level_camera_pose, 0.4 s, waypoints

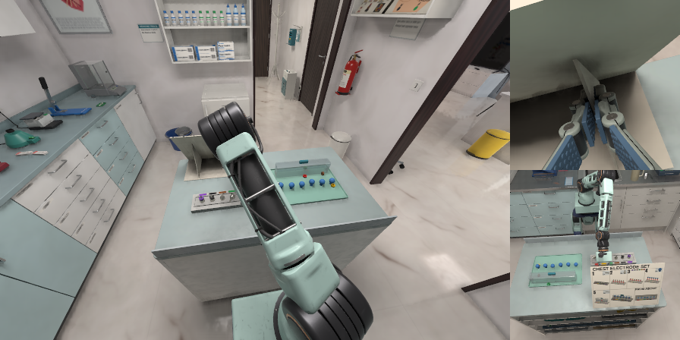R -85 576 790, -11 61 78, 99 0 14, 2. Base. Camera 1571, 0 68 73, 100 0 0
R479644447489561578599500514002 B500500500

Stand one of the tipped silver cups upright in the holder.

R479644447489562578599499514000
